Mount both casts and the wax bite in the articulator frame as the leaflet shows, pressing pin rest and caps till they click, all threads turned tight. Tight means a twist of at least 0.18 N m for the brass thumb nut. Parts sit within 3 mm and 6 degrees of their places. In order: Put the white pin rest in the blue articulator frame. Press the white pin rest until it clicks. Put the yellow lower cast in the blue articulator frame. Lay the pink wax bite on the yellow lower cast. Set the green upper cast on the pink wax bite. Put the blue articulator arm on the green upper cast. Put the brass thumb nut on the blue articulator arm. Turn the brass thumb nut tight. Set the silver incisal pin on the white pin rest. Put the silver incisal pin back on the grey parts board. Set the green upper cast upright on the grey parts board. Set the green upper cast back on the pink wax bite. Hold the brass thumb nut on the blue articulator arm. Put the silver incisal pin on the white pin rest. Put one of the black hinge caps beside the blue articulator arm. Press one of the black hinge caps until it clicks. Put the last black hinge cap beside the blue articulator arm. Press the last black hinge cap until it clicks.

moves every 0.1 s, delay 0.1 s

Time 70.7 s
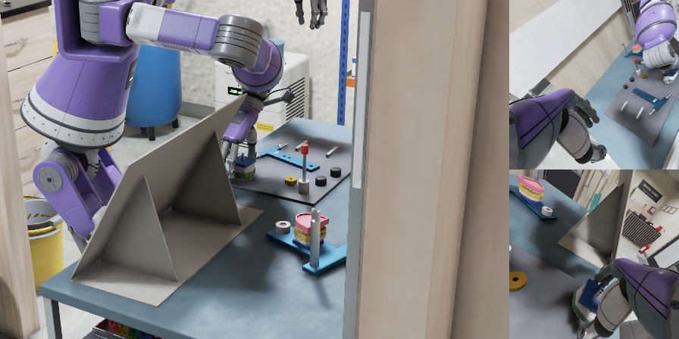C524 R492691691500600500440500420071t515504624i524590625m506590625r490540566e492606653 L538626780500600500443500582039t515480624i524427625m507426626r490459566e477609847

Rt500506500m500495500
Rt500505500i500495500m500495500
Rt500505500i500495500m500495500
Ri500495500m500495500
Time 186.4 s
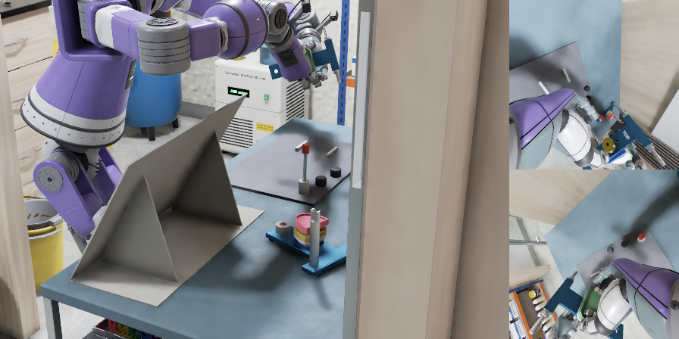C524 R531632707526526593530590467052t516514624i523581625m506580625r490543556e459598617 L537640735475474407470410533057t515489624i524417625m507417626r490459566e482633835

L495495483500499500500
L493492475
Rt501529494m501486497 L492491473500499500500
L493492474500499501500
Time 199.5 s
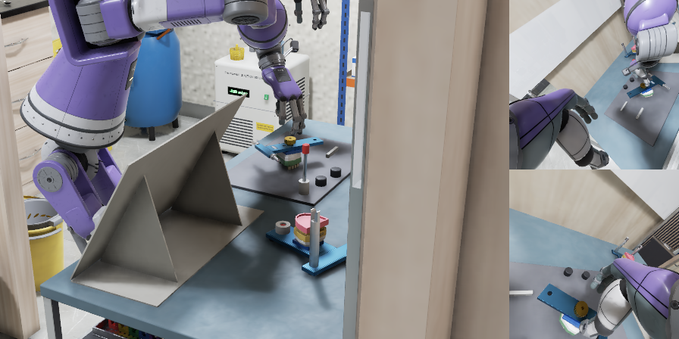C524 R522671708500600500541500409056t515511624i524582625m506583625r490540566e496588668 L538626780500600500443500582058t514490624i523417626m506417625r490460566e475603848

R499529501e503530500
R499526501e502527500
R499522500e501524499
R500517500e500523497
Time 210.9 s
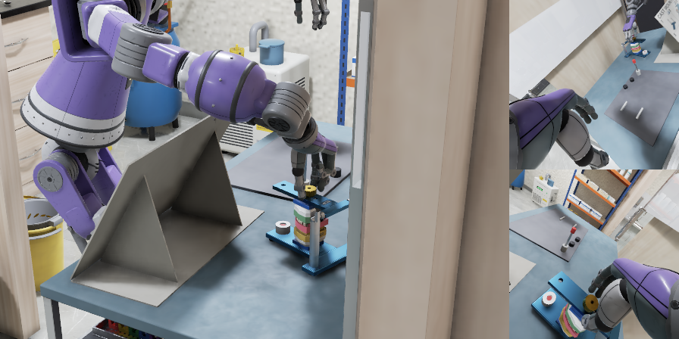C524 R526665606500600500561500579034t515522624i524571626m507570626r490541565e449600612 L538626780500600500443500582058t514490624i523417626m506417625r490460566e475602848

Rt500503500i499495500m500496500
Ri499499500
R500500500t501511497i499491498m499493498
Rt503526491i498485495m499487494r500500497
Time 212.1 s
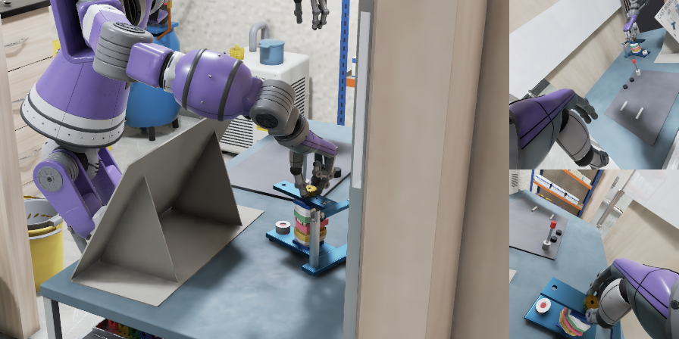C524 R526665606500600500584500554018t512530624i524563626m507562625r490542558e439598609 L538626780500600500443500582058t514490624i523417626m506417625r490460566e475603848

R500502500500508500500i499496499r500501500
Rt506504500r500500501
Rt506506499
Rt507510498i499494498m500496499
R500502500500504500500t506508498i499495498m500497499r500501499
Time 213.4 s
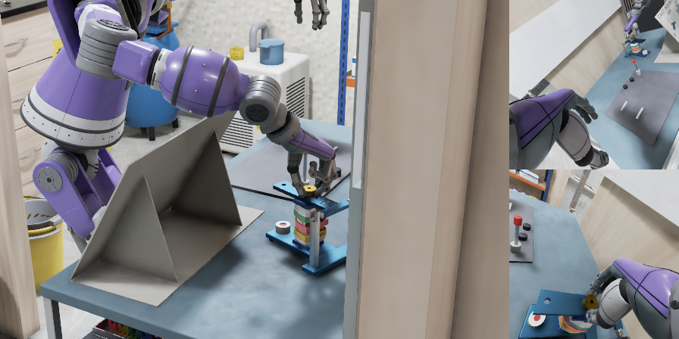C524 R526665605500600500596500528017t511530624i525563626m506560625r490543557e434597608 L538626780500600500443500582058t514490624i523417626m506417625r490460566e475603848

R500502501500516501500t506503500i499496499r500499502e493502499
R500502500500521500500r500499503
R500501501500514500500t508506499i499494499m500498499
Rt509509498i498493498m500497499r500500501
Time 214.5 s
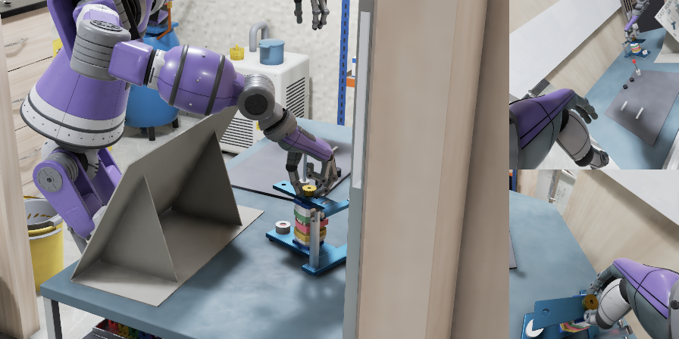C524 R526666605500600500600500507021t514526624i524564626m506560624r490542559e431597608 L538626780500600500443500582058t514490624i523417626m506417625r490460566e475603848

Rt500498500i500504500m500503500
Rt501493500i500510500m500510500r500500502
Rt501495500i500508500r500499504
Rt501497500i500504500m500508501r500499505
Rr500499504
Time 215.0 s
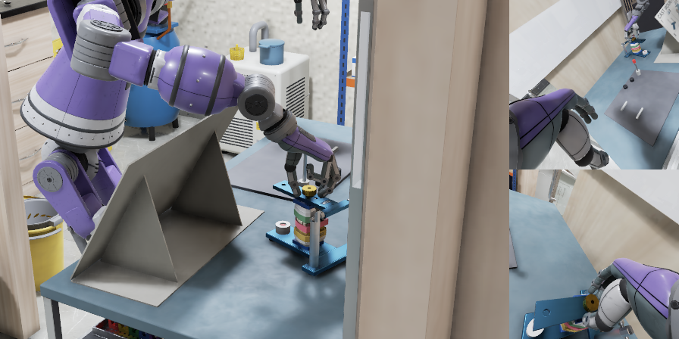C524 R526666605500600500600500508036t515521624i524573626m506570624r490541562e431597608 L538626780500600500443500582058t514490624i523417626m506417625r490460566e475603848

R500495500
R500485500r500500502
R500474504500503500500
R498468515500510500500
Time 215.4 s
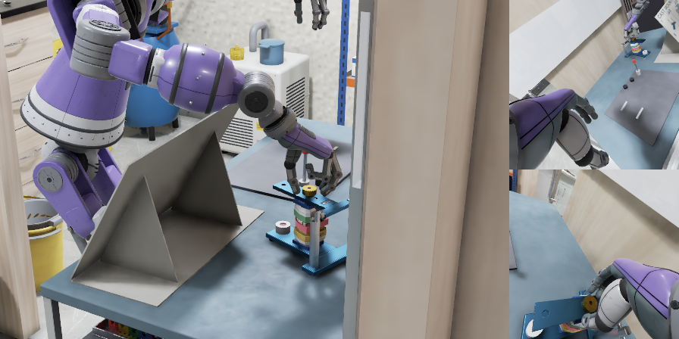C524 R526662605500600500600500507036t515521624i524573626m506572625r490540566e430596607 L538626780500600500443500582058t514490624i523417626m506417625r490460566e475603848

R497471526500518500500
R497484536500525500500
R497494542500529501500
R497499544500531500500
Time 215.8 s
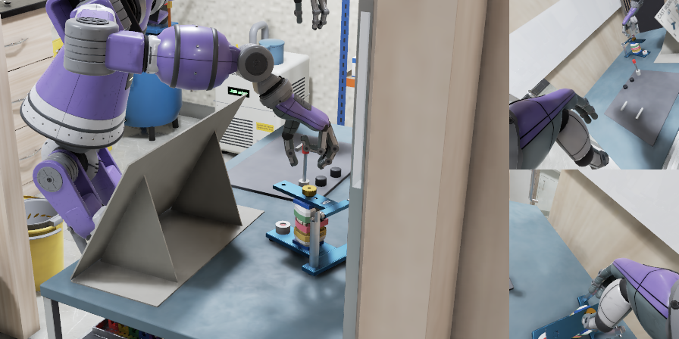C524 R525653617500600500598500480036t515521624i524572626m506572625r490541566e429594607 L538626780500600500443500582058t514490624i523417626m506417625r490460566e475603848

R497500544500532500500
R497500544500532499500
R497499545500532500500e545483514
R497500544501531500500e550482520
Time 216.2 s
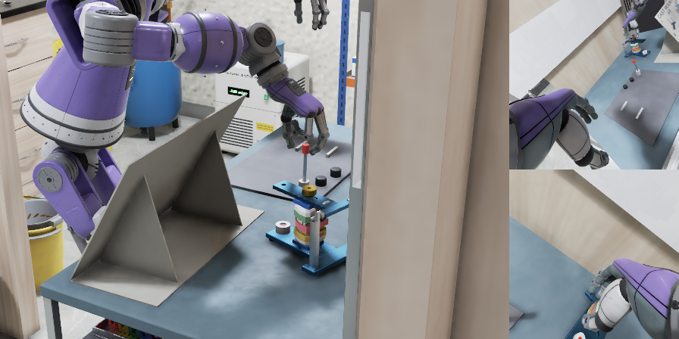C524 R524652635501600500580499440036t515521624i524572626m506572625r490541566e443590611 L538626780500600500443500582058t514490624i523417626m506417625r490460566e475603848

R497501543501531500500e553483526
R496502544500531501500
R497500545500532501500
R497500545500532501500
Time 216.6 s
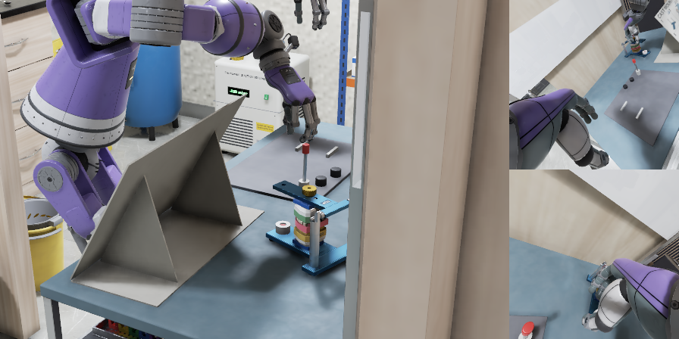C524 R523652652501600500547499412036t515521624i524572626m506572625r490541566e464585622 L538626780500600500443500582058t514490624i523417626m506417625r490460566e475602848

R497503540501528501500e543499539
R497508530501521501500
R498511519500514501500
R499507508
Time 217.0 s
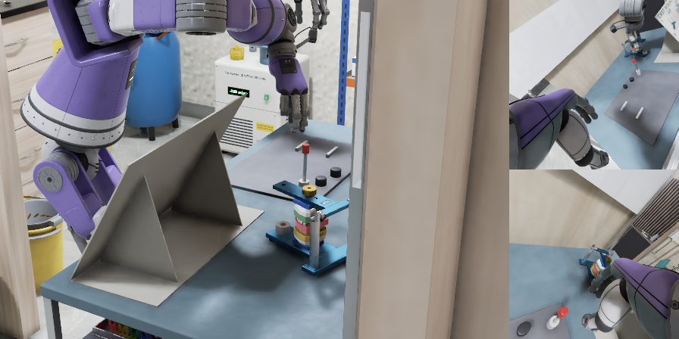C524 R522654667500600500514500401036t515521624i524572626m506572625r490541566e478586634 L538626780500600500443500582058t514490624i523417626m506417625r490460566e475603848

R500502502500502500500
R500500500
hold
R502504501t500504500i500496500m500497500
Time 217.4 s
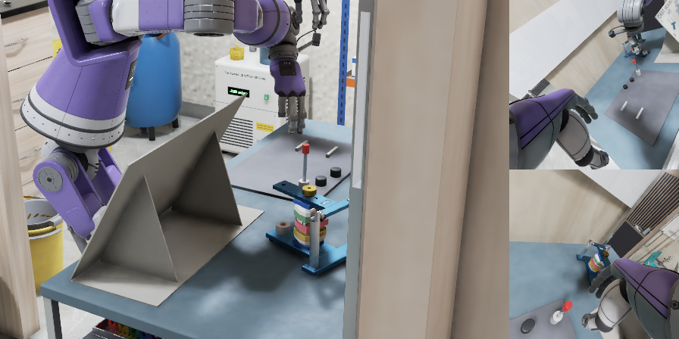C524 R522655668500600500510500401036t515521624i524572626m506572625r490541566e479586635 L538626780500600500443500582058t514490624i523417626m506417625r490460566e475603848

R508511501t501510499i499495499m500496499r500500499
R513519501t500501500i500498500m500499500r500499500
R516526501t501507499i500495499m500496499
R514527501t500498500i501500500m501500500
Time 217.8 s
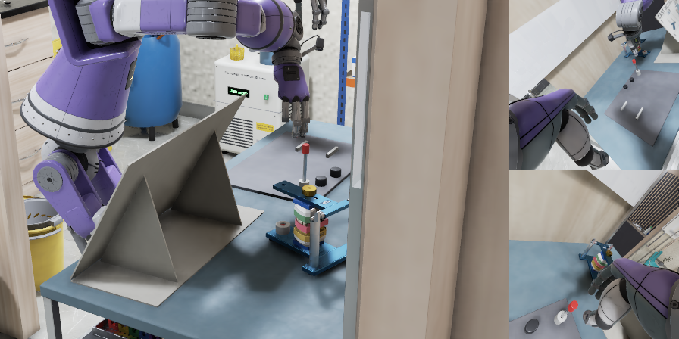C524 R525661668500600500510500401028t515526624i524569625m506569625r490540566e482590637 L538626780500600500443500582058t514490624i523417626m506417625r490460566e475603848

R508523501
R503516500i500502501r500501500
R500508500
hold
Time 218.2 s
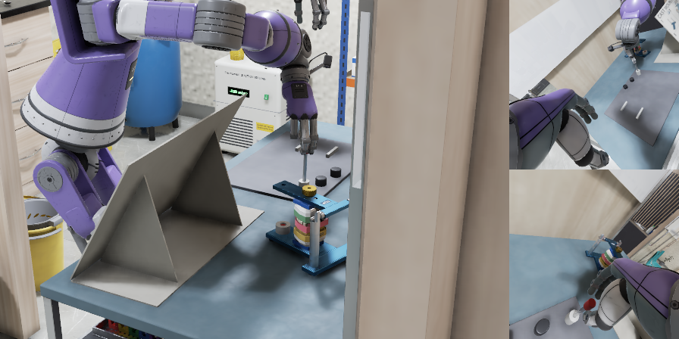C524 R528669669500600500510500401028t515525624i524569626m507569625r490540566e483594639 L538626780500600500443500582058t514490624i523417626m506417625r490460566e475603848

hold
Rt500501500i500496499m500499500
Rt500506500i500493499m500494500
Rt500510501i500494500m500490501
Rt500504500i500496500m500496500
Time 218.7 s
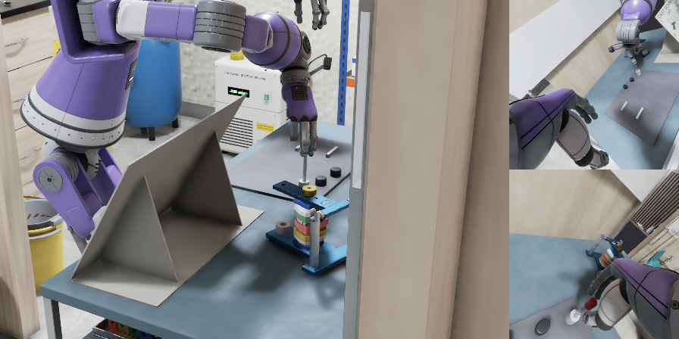C524 R528669669500600500510500401022t515528624i524564625m507566625r490541566e483594639 L538626780500600500443500582058t514490624i523417626m506417625r490460566e475603848

Rt500504500i500496500m500495500
Rt500503499i499498499m499498499
Rt501515496i499493498m499492497r500500498
Rt500499500i499500500m500499500r500499500
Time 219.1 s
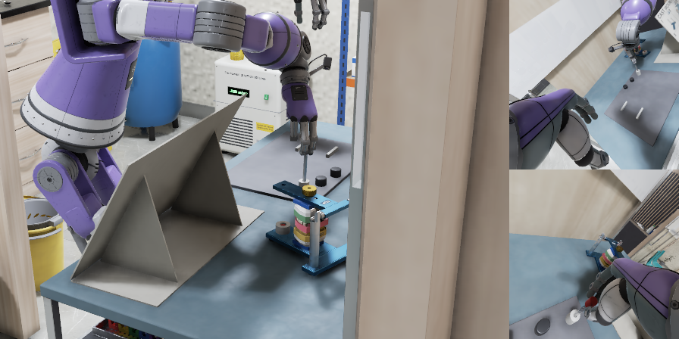C524 R528669669500600500510500401012t515533624i524560625m507560625r490541566e483594639 L538626780500600500443500582058t514490624i523417626m506417625r490460566e475603848

Rt501511496i499493498m500495498r500500499
Rt503521491i498487495m500490495r500500497
Rt502521492i498488496m499491496
R500493500t502519493r500500497
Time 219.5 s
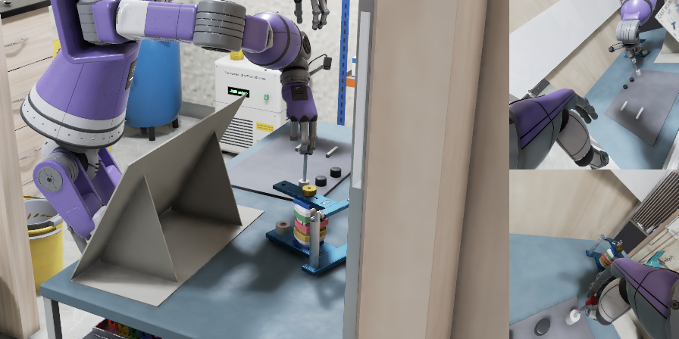C524 R528669669500600500510500401007t515536623i524559625m507557624r490540564e483594639 L538626780500600500443500582058t514490624i523417626m506417625r490460566e475603848

R500485500t502517494m499493497r500500497e498489499
R500479500t502515495i498490497e497484499
R500476500t502513496i499491497m500495498r500500497e497486499
R500469500t501511496i499492497m500496498r500501497e495484497
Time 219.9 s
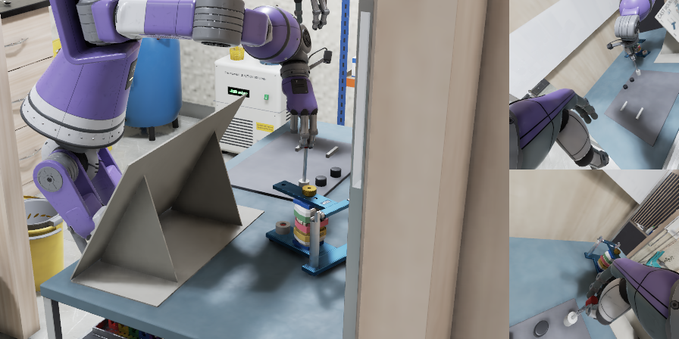C524 R528663669500600500510500401007t515536623i523560625m506557624r490540560e482589639 L538626780500600500443500582058t514490624i523417626m506417625r490460566e475602848

R500461500t501509497i499493498m500497499e493478497
R499452495t501508498i499494498m500498499r500501498e488464497
R497449488500501500500t501507498r500501498e483456497 Le500499500
R492460473500503500500m500499499e476466488
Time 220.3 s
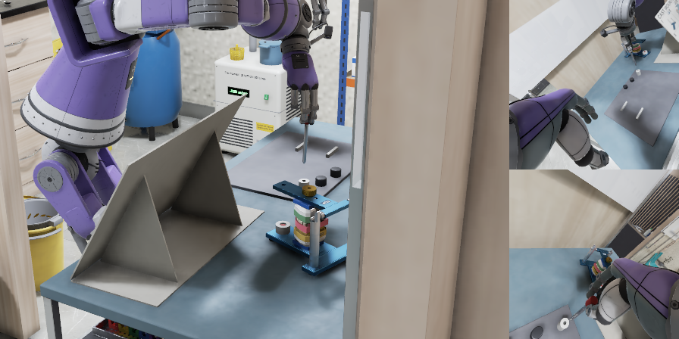C524 R528646667500600500510500401008t515536624i524559625m506557624r490542557e478577637 L538626780500600500443500582058t514490624i523417626m506417625r490460566e475603848

R489470459500504500500t501507498i499495498r500501499
R486484448500505500500t501506498
R485493445500506500500t502508497i498494498m500498499
R485498445499506500500t502511497i498493498m500496499e467506472
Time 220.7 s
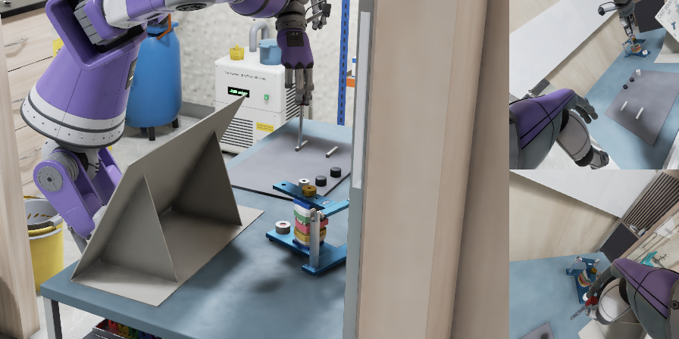C524 R524636653501600500505500400008t515535624i524559625m506557624r490543556e468572629 L538626780500600500443500582058t514490624i523417626m506417625r490460566e475602848

R486499445499505500500t502515495i498491497m500494498e465506474
R485500445499505499500t502517494i498489496e466513475
R486501448499505499500t502515494i498490496
R489506460499505500500t502512496i498490497
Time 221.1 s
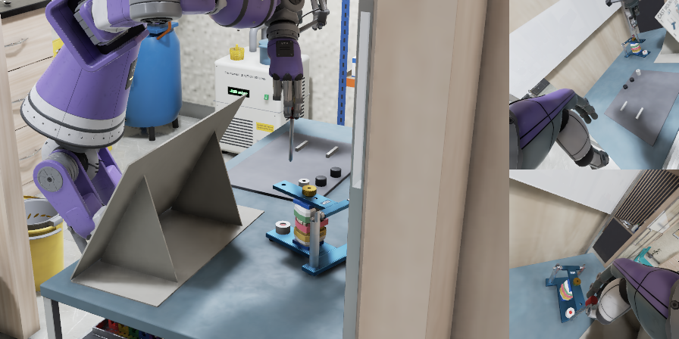C524 R517635628502600500497500400007t515536624i524560625m506557624r490543556e450578616 L538626780500600500443500582058t514490624i523417626m506417625r490460566e475602849

R493512474t501507498i499493498m500497499r500501500
R497511489
R499505496t501506498i499494498m500498499
Rt501505499i499495499m501499500
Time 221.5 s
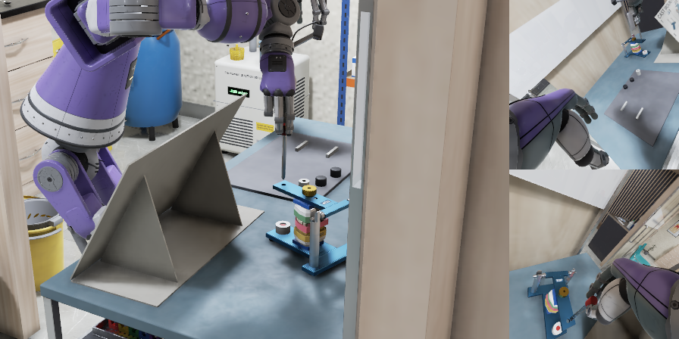C524 R514639619501600499493499400007t515535624i524559625m506556624r490544556e447581614 L538626780500600500443500582058t514490624i523417626m506417625r490460566e475602849

Rt501504499i499496499r500499501
Ri499495498m501500500
R500501501499500499500t501503499i499496499r500499502
R500503503i499497499r500499502
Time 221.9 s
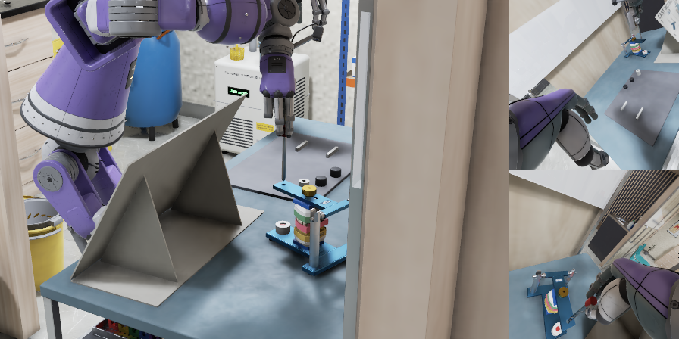C524 R514639619501600499493499400008t515535624i524559625m507557625r490543557e447581614 L538626780500600500443500582058t514490624i523417626m506417625r490460566e475602848

R499505503498500499500r500499503
R500505503i499496499
R500505502
R500505501
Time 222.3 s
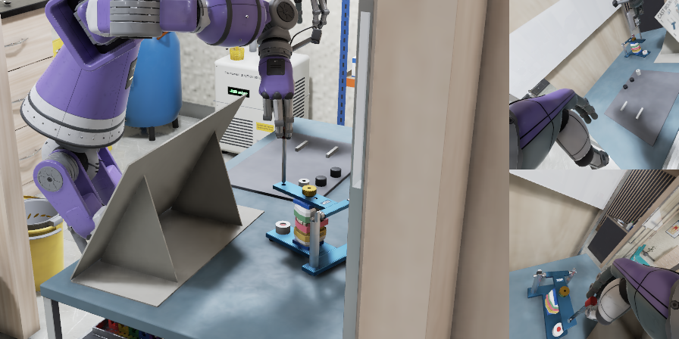C524 R514641620502600496493497400009t515534624i524559626m507557625r490542560e448582614 L538626780500600500443500582058t514490624i523417626m506417625r490460566e475602848

hold
hold
hold
hold
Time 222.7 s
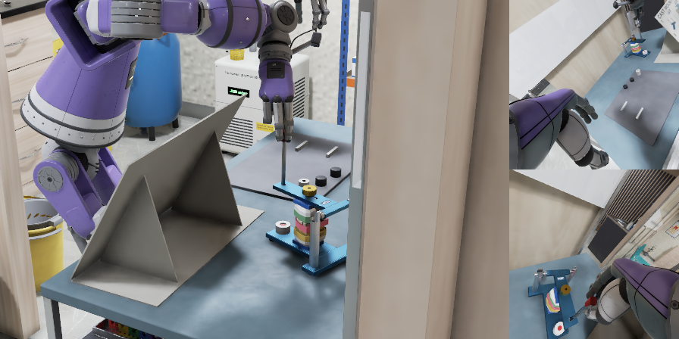C524 R514642620502600497493497400009t515534624i524559626m507557625r490542560e448582614 L538626780500600500443500582058t514490624i523417626m506417625r490460566e475602848

hold
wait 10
R501500500
R501500499
hold
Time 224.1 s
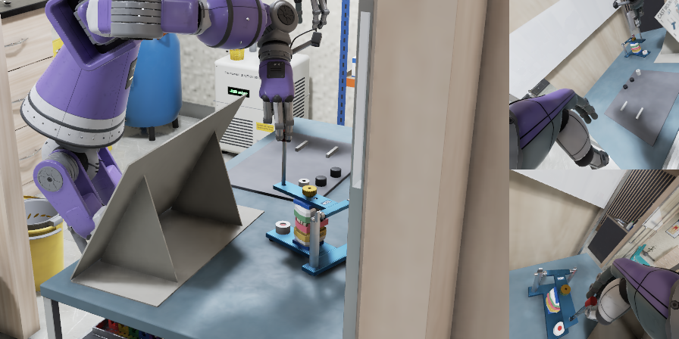C524 R514642620502600497493497400009t515534624i524559626m507557625r490542560e448582614 L538626780500600500443500582058t514490624i523417626m506417625r490460566e475602848

R500501499
R500502500
R500504500
R500504500
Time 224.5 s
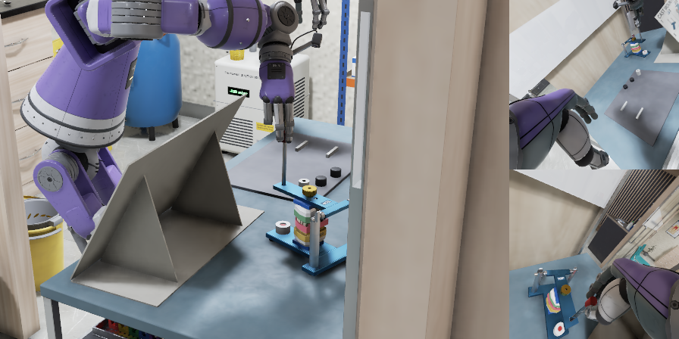C524 R514643619502600497493497400009t515534624i524559626m507557625r490542560e448582614 L538626780500600500443500582058t514490624i523417626m506417625r490460566e475602848

R500504500
hold
hold
hold
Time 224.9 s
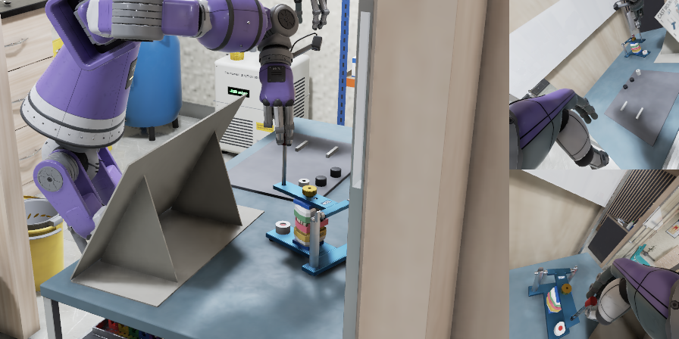C524 R514644619502600497493497400009t515534624i524559626m507557625r490542560e448583614 L538626780500600500443500582058t514490624i523417626m506417625r490460566e475602848

hold
hold
hold
hold
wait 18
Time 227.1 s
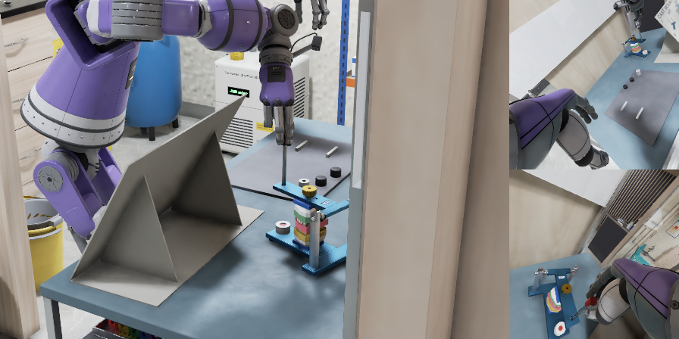C524 R514644619502600497493497400009t515534624i524559626m507557625r490542560e448583614 L538626780500600500443500582058t514490624i523417626m506417625r490460566e475602848

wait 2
R500502500
R500504500
R500506500
R500507500
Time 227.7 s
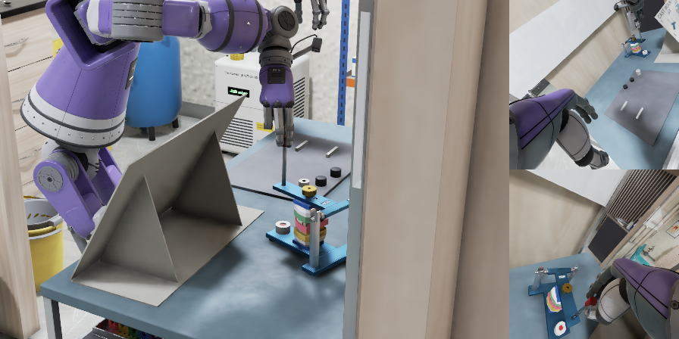C524 R514645619502600497493497400009t515534624i524559626m507557625r490542560e448583614 L538626780500600500443500582058t514490624i523417626m506417625r490460566e475602848

R500508500
R500507500
R499507500
R500507500
